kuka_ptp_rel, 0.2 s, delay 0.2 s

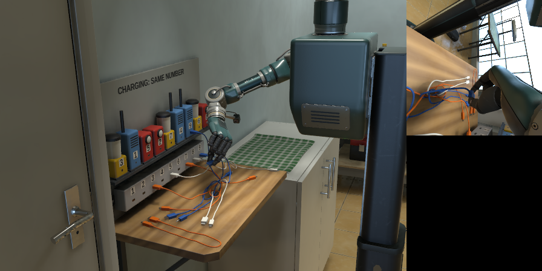R joints 72 62 -96 95 -48 68 37, 436 -165 130, 25 47 -85, -85 53 4, 3, tips 12 35 124, 15 60 126, 7 45 63, -10 43 56, -22 42 51. Torso joints 824. Base. Camera -146 1043 625, 43 -85 -29, -90 -44 -3

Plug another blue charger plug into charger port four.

PTP_REL {A1 -2.06, A2 1.24, A3 -0.27, A4 4.18, A5 -1.56, A6 -14.60, A7 7.09}
GRIP(0.0)
